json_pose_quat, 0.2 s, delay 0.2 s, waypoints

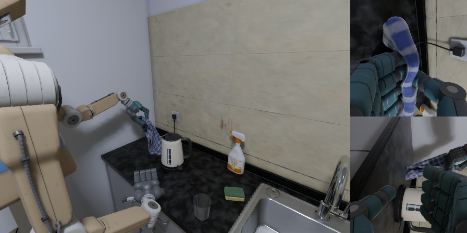R 449 -74 886, 65 74 -18, 12 14 98, 50, tips 0 -39 180, 43 36 184, 14 36 184, -14 36 184, -43 36 184. L 768 230 1067, 56 -18 -81, 77 -25 59, 0, tips 0 14 177, 43 -8 183, 14 -8 183, -14 -8 183, -43 -8 183. Camera -59 -652 1515, 76 55 -34, 58 -81 -3
{"right": {"position": [0.449, -0.074, 0.886], "rotation": [0.225, 0.272, 0.719, 0.599], "gripper": 0.050, "thumb": [0.000, -0.039, 0.180], "index": [0.043, 0.036, 0.184], "middle": [0.014, 0.036, 0.184], "ring": [-0.014, 0.036, 0.184], "little": [-0.043, 0.036, 0.184]}, "left": {"position": [0.768, 0.230, 1.067], "rotation": [0.251, 0.769, 0.558, 0.184], "gripper": 0.000, "thumb": [0.000, 0.014, 0.177], "index": [0.043, -0.008, 0.183], "middle": [0.014, -0.008, 0.183], "ring": [-0.014, -0.008, 0.183], "little": [-0.043, -0.008, 0.183]}}

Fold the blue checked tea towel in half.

{"right": {"position": [0.448, -0.074, 0.886], "thumb": [0.000, -0.039, 0.181]}, "left": {"position": [0.741, 0.241, 1.030], "rotation": [0.255, 0.768, 0.558, 0.185], "thumb": [0.000, -0.003, 0.169], "index": [0.043, 0.002, 0.179], "middle": [0.014, 0.001, 0.179], "ring": [-0.014, 0.001, 0.179], "little": [-0.043, 0.002, 0.179]}}
